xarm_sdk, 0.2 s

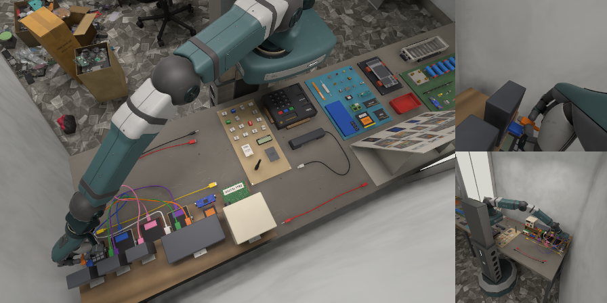R 399 -727 941, 36 -4 -93, -3 -100 4, 2, tips 18 34 107, 19 56 108, 6 45 62. Base. Camera 520 -355 1690, -33 18 -93, 40 92 3
arm.set_servo_cartesian([399.1, -726.8, 941.0, 177.8, -21.1, -1.0])
arm.set_gripper_position(17)
arm.move_thumb(18.0, 33.7, 106.7)
arm.move_index(18.6, 56.3, 107.8)
arm.move_middle(6.3, 44.9, 62.0)
base.move(0.0, 0.0, 0.0)

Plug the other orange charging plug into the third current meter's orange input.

arm.set_servo_cartesian([401.4, -726.8, 941.9, 178.1, -21.5, -1.6])
arm.set_gripper_position(4)
arm.move_thumb(18.2, 44.4, 101.0)
arm.move_index(21.1, 45.6, 100.3)
arm.move_middle(6.2, 44.8, 62.1)
